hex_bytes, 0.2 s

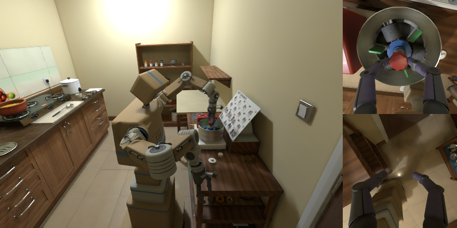R 143 680 522, 28 94 -19, -55 0 -83, 57, tips 0 -37 146, 0 37 146. L 298 627 1134, 0 100 1, 17 0 -99, 32, tips 0 22 145, 0 -27 146. Base. Camera 822, -2 43 90, 100 4 0

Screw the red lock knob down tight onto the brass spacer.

8008008008008008008B58008008008008008007F07FC8017E880ED2BDC7800800800800800800800800800
